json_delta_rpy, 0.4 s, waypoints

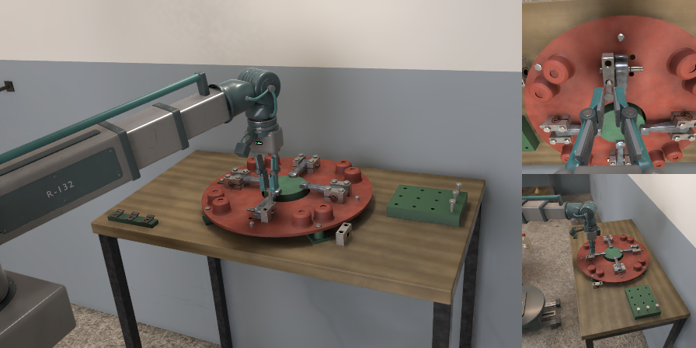R 635 -265 932, 1 -1 -100, 1 100 -1, 12. Camera -374 -805 1468, 80 44 -41, 44 -89 -9

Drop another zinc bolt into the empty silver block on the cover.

{"arm": {"position": {"x": -0.6, "y": 0.4, "z": -30.8}, "rotation": {"roll": 0.5, "pitch": 0.5, "yaw": 0.0}, "grip": 0.00}}
